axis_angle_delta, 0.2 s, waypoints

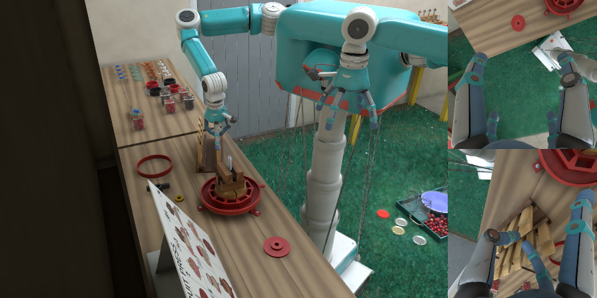R 357 -267 980, -11 -11 -99, 73 -69 0, 8, tips 0 -14 121, 93 0 112, 0 8 120, -94 0 110. L 400 242 1244, 1 1 -100, 0 -100 -1, 126, tips 0 73 123, 73 0 123, 0 -73 123, -73 0 123. Base. Camera 1166 615 1664, -58 -61 -53, -71 70 -3

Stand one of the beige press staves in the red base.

right position: 0.0 0.0 -0.3; rotation: 0.25 -0.34 -0.91 0.1; gripper: 1.2; thumb: 0.0 -0.1 0.1; index: 0.3 0.0 -0.3; middle: 0.0 0.2 0.1; ring: -0.1 0.0 -0.1
left position: 0.0 0.0 0.0
base: 0.0 0.0 0.0
